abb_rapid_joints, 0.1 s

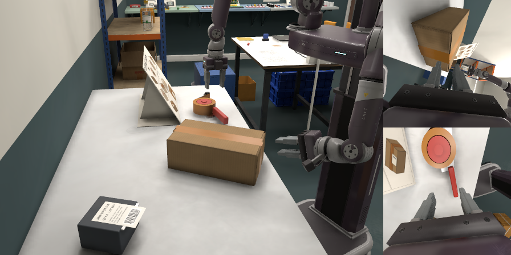R joints 30 39 33 97 0 11 -109, 361 -367 929, 0 0 -100, -98 19 0, 58. L joints 26 68 60 35 -105 -76 -73, 442 141 890, 25 -92 -31, 9 -30 95, 30. Torso joints 850. Base. Camera 1136 806 1397, -44 -79 -43, -87 49 -1
T_ROB_R: MoveAbsJ [30.4,39.3,32.6,97.2,-0.1,10.6,-109.1], vmax, fine, tool0;
T_ROB_R: g_MoveTo 58.2;
T_ROB_L: MoveAbsJ [26.0,67.8,60.4,35.0,-105.4,-75.9,-72.5], vmax, fine, tool0;
T_ROB_L: g_MoveTo 29.7;
Set_torso [850.0];
Set_base [0.0,0.0,0.0];

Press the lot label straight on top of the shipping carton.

T_ROB_R: MoveAbsJ [30.3,39.4,32.6,97.0,-0.4,10.7,-108.7], vmax, fine, tool0;
T_ROB_L: MoveAbsJ [26.0,68.2,60.0,34.8,-105.5,-76.0,-72.3], vmax, fine, tool0;
Set_base [31.7,26.0,-1.6];
